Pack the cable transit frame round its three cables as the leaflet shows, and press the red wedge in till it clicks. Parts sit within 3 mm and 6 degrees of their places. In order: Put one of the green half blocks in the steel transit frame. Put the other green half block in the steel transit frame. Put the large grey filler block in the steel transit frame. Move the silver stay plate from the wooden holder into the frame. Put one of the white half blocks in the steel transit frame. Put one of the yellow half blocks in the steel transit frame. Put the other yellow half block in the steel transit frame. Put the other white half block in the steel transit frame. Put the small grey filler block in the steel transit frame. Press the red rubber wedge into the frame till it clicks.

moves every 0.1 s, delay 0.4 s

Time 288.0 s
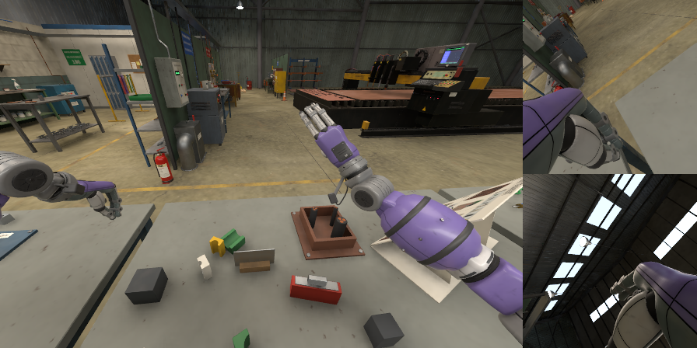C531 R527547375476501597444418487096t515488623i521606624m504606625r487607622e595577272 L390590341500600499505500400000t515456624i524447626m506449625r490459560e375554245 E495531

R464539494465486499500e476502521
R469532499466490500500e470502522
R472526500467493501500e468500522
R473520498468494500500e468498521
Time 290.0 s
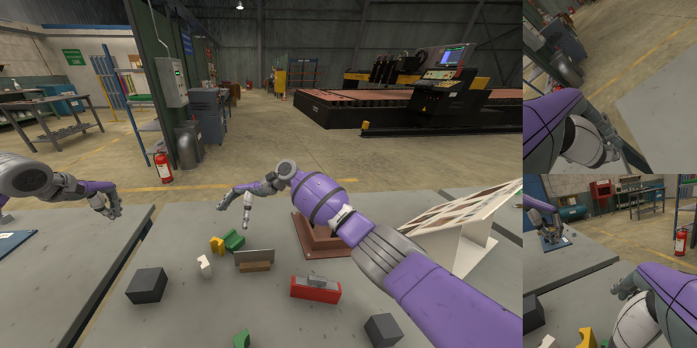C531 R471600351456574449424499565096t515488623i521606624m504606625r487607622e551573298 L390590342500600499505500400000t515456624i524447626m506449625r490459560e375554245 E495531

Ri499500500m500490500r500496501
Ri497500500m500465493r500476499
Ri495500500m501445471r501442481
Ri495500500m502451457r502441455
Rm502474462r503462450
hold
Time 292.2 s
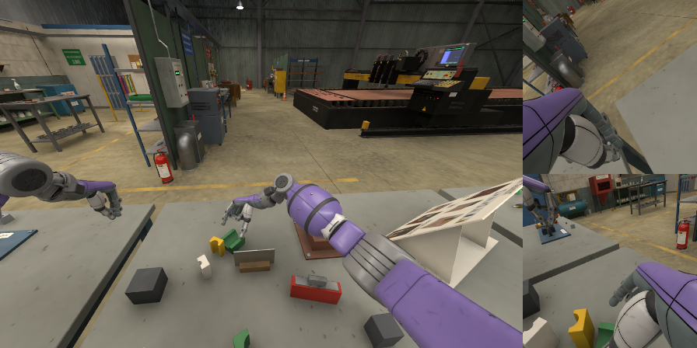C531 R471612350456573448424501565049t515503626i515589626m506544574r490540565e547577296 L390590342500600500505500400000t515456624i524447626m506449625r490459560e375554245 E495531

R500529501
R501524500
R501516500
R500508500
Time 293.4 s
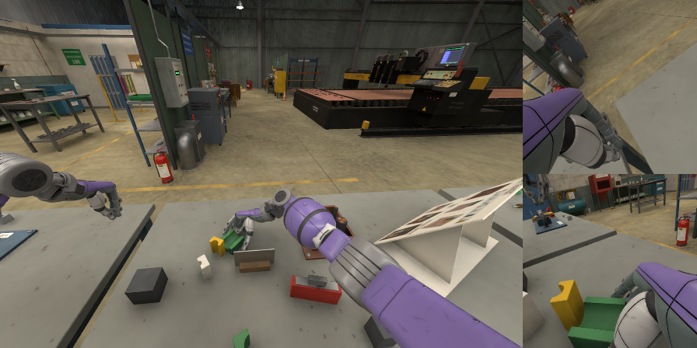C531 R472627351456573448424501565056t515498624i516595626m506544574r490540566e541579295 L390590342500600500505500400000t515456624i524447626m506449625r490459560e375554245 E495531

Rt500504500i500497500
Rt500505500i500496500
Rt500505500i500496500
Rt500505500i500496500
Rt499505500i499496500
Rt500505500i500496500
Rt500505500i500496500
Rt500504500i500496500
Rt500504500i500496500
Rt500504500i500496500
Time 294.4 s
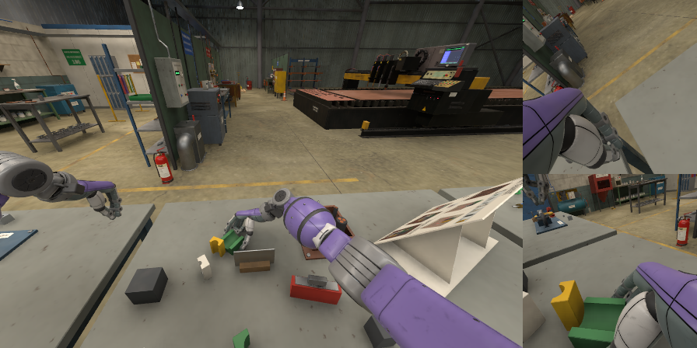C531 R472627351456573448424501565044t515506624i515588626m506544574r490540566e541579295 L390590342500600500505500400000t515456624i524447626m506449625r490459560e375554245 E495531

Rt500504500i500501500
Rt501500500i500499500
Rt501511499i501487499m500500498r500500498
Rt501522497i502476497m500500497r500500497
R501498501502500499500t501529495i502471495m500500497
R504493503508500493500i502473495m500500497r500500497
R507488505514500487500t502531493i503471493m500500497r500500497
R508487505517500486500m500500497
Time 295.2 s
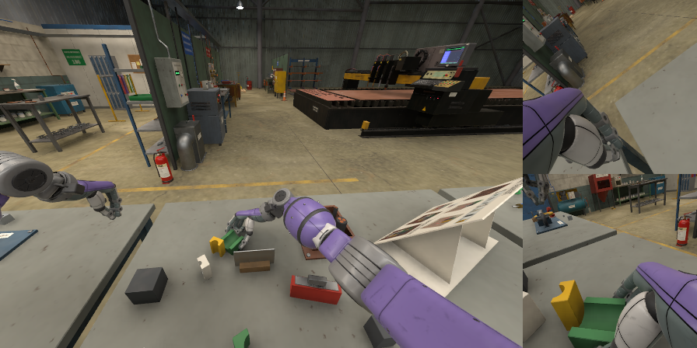C531 R472627351456573448424501565035t515513624i515582625m506544573r490540564e541579295 L390590342500600500505500400000t515456624i524447626m506449625r490459560e375554245 E495531

R508488505518500486500m500500497r500500497
R507491504517500486500m500500497e519492503
R506493503517500485500
R506494503517500485500t503529493m500500497r500501498
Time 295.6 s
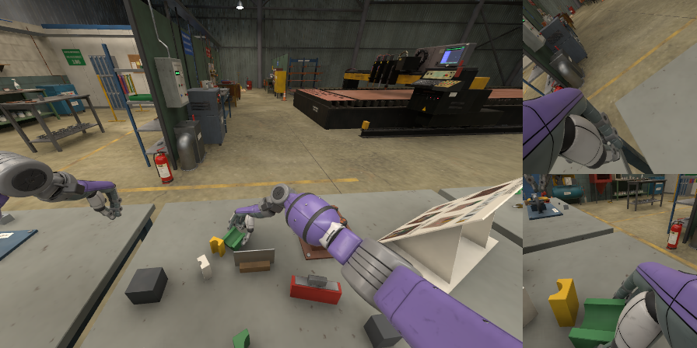C531 R475624353469588463424501565033t514514624i515581625m506544569r490540561e550579295 L390590342500600500505500400000t515456624i524447626m506449625r490459560e375554245 E495531

R506494503517499485500
R506495503517499485500
R506497502517500485500m500501498r500501499
R505499502517500486500
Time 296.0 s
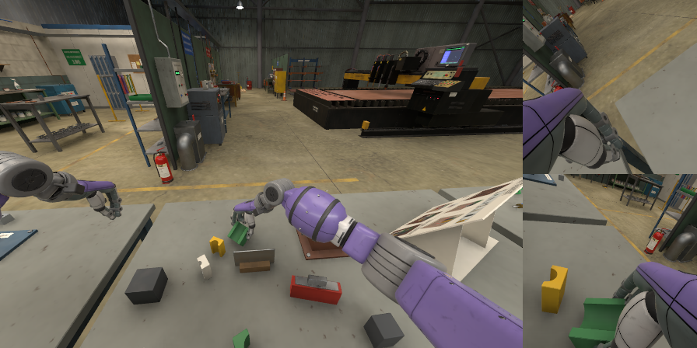C531 R479621356490599488424500566033t515514624i515581625m506544566r490541558e557576296 L390590341500600500505500400000t515456624i524447626m506449625r490459560e375554245 E495531

R505500502517500486500
R506501502517500485500r500501499
R505502502517500484500
R502504500517500484500
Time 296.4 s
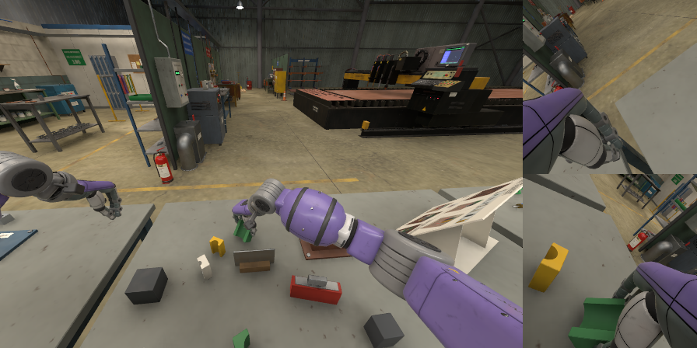C531 R482620358512598514424500565033t515514624i515581625m506545563r490542557e558574296 L390589341500600500505500400000t515456624i524447626m506449625r490459560e375554245 E495531

R499505498517500485500
R496507495517500485500
R495508494516500487500e485506498
R497507496510500492500
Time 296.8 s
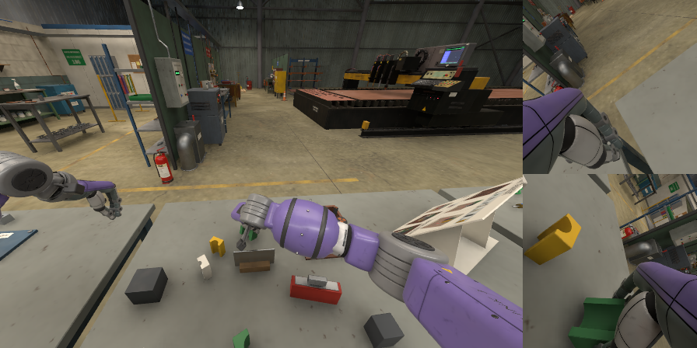C531 R485620359534586538424501565033t515514624i515581625m506545563r490543556e556576296 L390589341500600500505500400000t515456624i524447626m506449625r490459560e375554245 E495531

R500504499
hold
hold
R500503500499500499500t501521497i502480497
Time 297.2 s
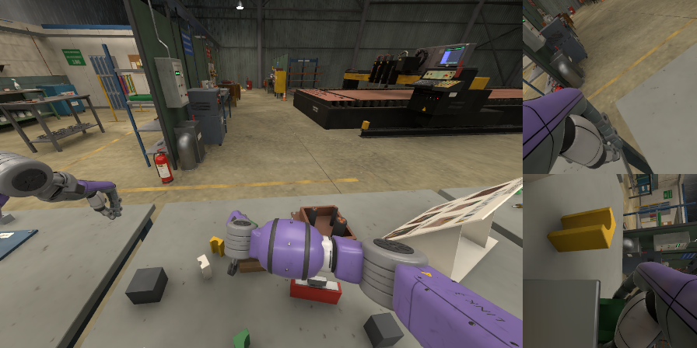C531 R484622358547568556424499565033t515514624i515580625m506545563r490543556e551578295 L390590342500600500505500400000t515456624i524447626m506449625r490459560e375554246 E495531

Rt500506500i500494500
Rt500499500i500501500
R501503500t500499500i500501500
Rt500499500i500502500
Rt500499500i500502500
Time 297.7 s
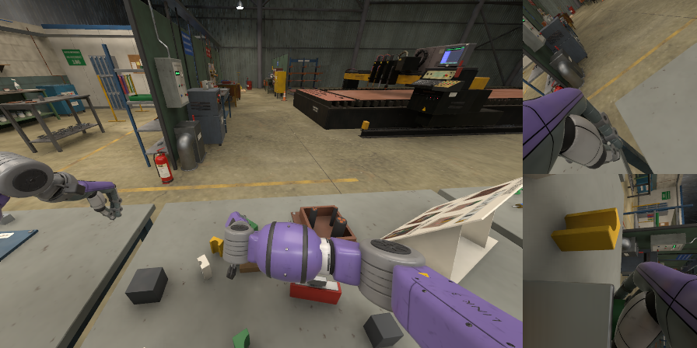C531 R484622358548568556424499565034t515513624i515580625m506545563r490543556e551578295 L390590342500600500505500400000t515456624i524447626m506449625r490459560e375554246 E495531

Rt500494500i501505500m500500502r500499502
Rt500489499i501511500m500499506r500499505
Rt500488500i500511500m500499510r500497506
Rt500493500i500507500m500500508r500498506
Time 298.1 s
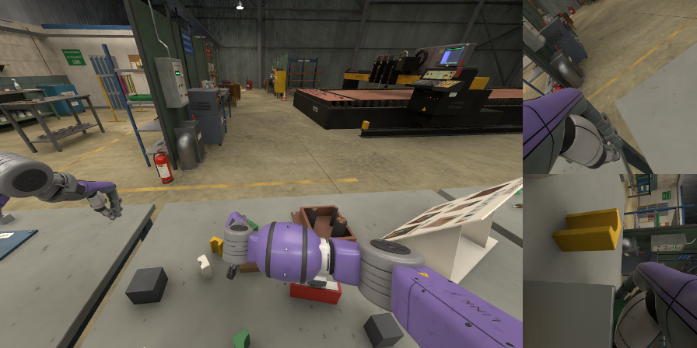C531 R484622358548568556424499565039t515510625i515583625m506545563r490543556e551578295 L390590342500600500505500400000t515456624i524447626m506449625r490459560e375554246 E495531

Rm500500507r500499505
Rm499501507
R501502501m499501507r500500502
R502498501498500501500m499501505
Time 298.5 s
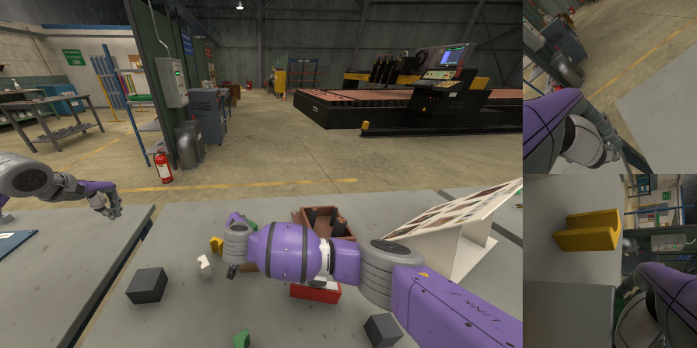C531 R484622358548568556424499565055t515499624i515595625m507543570r490541561e551579295 L390590342500600500505500400000t515456624i524447626m506449625r490459560e375554246 E495531

R502493501496500502500r500500501
R503486503492501505500m500501501
R503482503489501509500m500499496
R503479503487500511500m501499495
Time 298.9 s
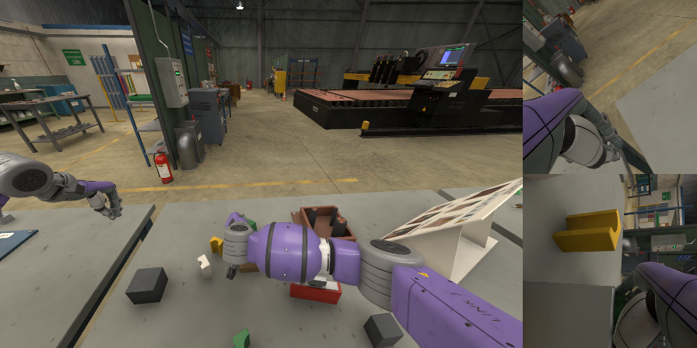C531 R484622358547568556424499565057t515498624i515596625m506544578r490540565e551578295 L390590342500600500505500400000t515456624i524447626m506449625r490459560e375554246 E495531

R503479504486500512500
R503482504486500512500
R503485504487500512500m500500499
R503486504486500512500
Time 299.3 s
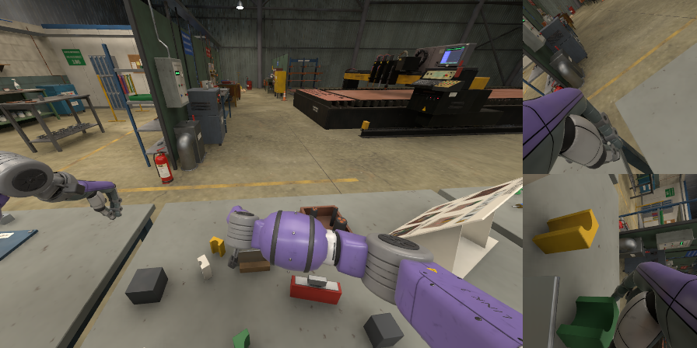C531 R484616358540579546425500566057t515498624i515596625m506544577r490540566e555574297 L390590342500600500505500400000t515456624i524447626m506449625r490459560e375554245 E495531

R504489504486500512500
R504492505486500512500
R503494504487500512500e505494502
R503495504487500512500
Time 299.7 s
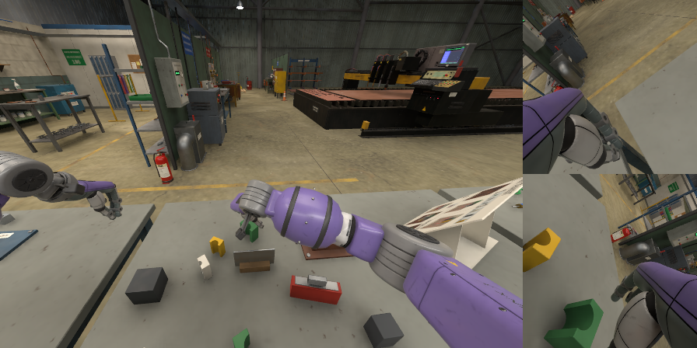C531 R485609359525593529424500565056t515498624i515596625m506544574r490540566e559571298 L390590342500600500505500400000t515456624i524447626m506449625r490459560e375554245 E495531

R503497503489500510500
R502499502493500506500
hold
hold
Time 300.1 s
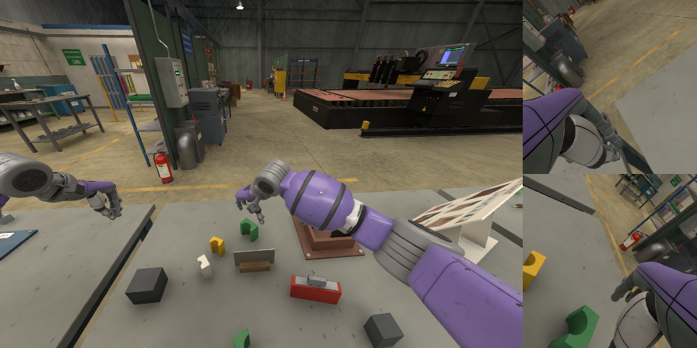C531 R486605360507599508424500565056t515498624i515596625m506544574r490540566e561568299 L390590342500600500505500400000t515456624i524447626m506449625r490459560e375554245 E495531

hold
hold
hold
hold
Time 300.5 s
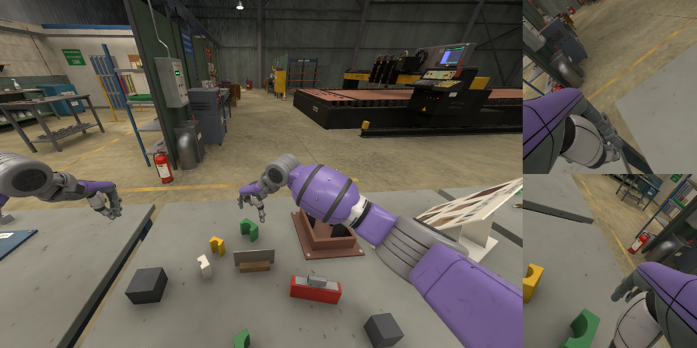C531 R486605361500600500424500565056t515498624i515596625m506544574r490540566e561568299 L390590342500600500505500400000t515456624i524447626m506449625r490459560e375554245 E495531

R500501499
hold
R500500500
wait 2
Rm500500501
Rt500497500i502503500m499501514
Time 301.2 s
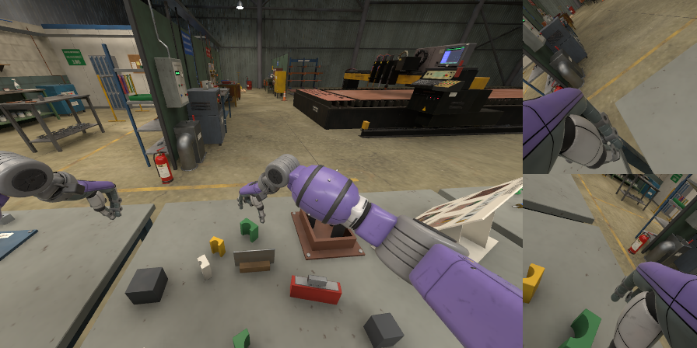C531 R486605361500600500424500565056t515498624i515596625m506544574r490540566e561568298 L390590342500600500505500400000t515456624i524447626m506449625r490459560e375554245 E495531

Rt500494499i505507499m498512534
Rt500491499i507509499m499542547
Rt500492499i506507499m501555535
Rm502549515
Rm502527502
hold
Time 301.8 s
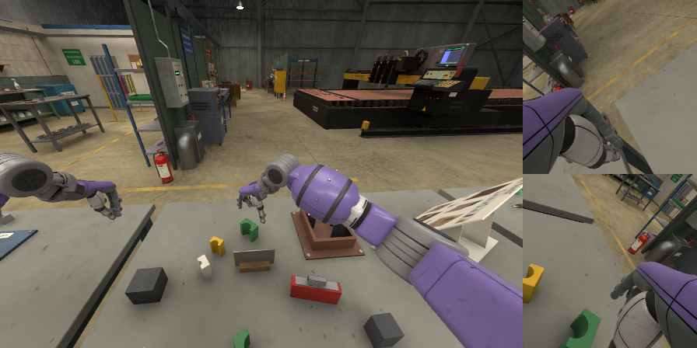C531 R486605361500600500424500565072t515492624i520603625m504556610r490540566e561568298 L390590342500600500505500400000t515456624i524447626m506449625r490459560e375554245 E495531

hold
R499502499t500502501i500499500
R496512496t500510501i500494501m500494499
R493523493500501500500i500489501m500488500
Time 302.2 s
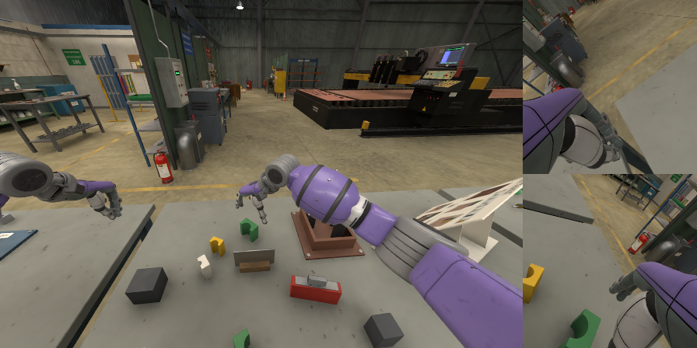C531 R486605361500600500424500565096t515488623i523606624m507606626r490540566e561568298 L390590342500600500505500400000t515456624i524447626m506449625r490459560e375554245 E495531

R495523494t500508501i500493501m500489500
R498519497t500502501i500495500m500495500
R500512500i500496500m500497500
R500508500m500498500
